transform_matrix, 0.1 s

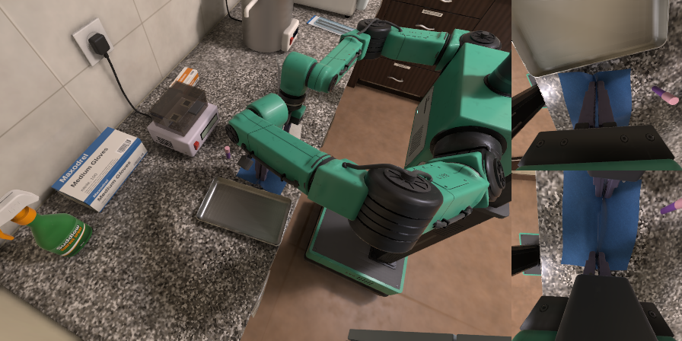R 451 133 875, 1 27 -96, 100 -3 0, 5. L 457 249 874, 1 6 -100, 100 -4 1, 4. Camera 323 575 1485, 22 -47 -86, -91 -42 0
right matrix: 0.030 0.999 0.014 0.451 0.961 -0.032 0.274 0.133 0.275 0.005 -0.961 0.875; gripper: 0.005
left matrix: 0.035 0.999 0.009 0.457 0.997 -0.035 0.062 0.249 0.063 0.007 -0.998 0.874; gripper: 0.004

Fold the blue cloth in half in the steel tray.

right matrix: 0.030 0.999 0.012 0.447 0.961 -0.032 0.274 0.133 0.274 0.004 -0.962 0.871; gripper: 0.000
left matrix: 0.035 0.999 0.006 0.454 0.997 -0.035 0.070 0.250 0.070 0.004 -0.998 0.871; gripper: 0.000
